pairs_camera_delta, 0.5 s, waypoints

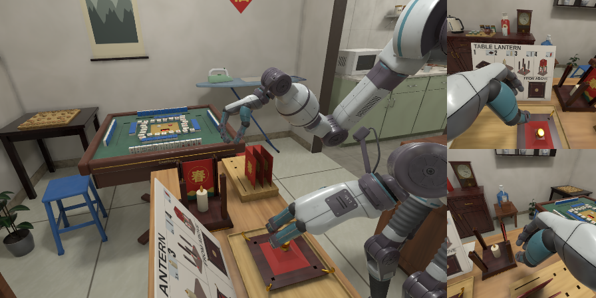R 29 -37 838, -18 98 -4, -93 -15 34, 14, tips 21 41 153, 33 76 155, 9 75 155. L 141 161 503, -25 55 80, 87 -23 43, 57, tips 22 -20 153, 30 -97 154, 5 -97 154. Camera 576, -3 -90 -44

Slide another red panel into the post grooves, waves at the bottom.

R: position x=+69 y=+12 z=+45 rotation rx=-1.2 ry=-31.7 rz=-16.2 grip=-1 thumb thumb_x=+0 thumb_y=+0 thumb_z=+0 | L: position x=+0 y=-1 z=+0 rotation rx=-0.1 ry=+0.0 rz=+0.0 grip=+1 thumb thumb_x=+0 thumb_y=+0 thumb_z=+0 index index_x=+0 index_y=+0 index_z=+0
